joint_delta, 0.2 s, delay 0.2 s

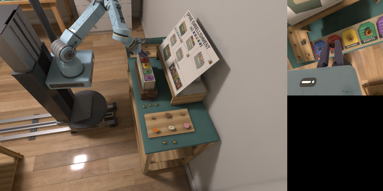R joints -44 61 -100 123 -53 -89 -57, 555 -107 1000, 64 -5 -76, -8 -100 0, 14. Torso joints 458. Base. Camera 459 -832 1670, 8 55 -83, 99 -9 4

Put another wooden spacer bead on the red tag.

R505510519513520506480495 B500500500
